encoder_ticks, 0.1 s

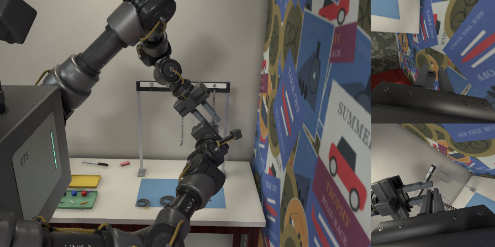R joints 59 -20 -60 64 -23 -4 -87, 516 383 404, 14 99 0, 68 -10 -73, 5. L joints 137 -3 120 130 69 -13 50, 514 406 410, 68 -10 -73, 72 -11 69, 26. Torso joints 807. Camera 442 -674 882, -1 91 -41, 100 2 1
2722,1815,1368,2776,1791,2006,1061,5,3604,2012,3412,3532,2836,1903,2616,26,807

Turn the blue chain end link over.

2722,1815,1368,2776,1791,2006,1060,0,3604,2012,3412,3533,2836,1903,2616,26,807
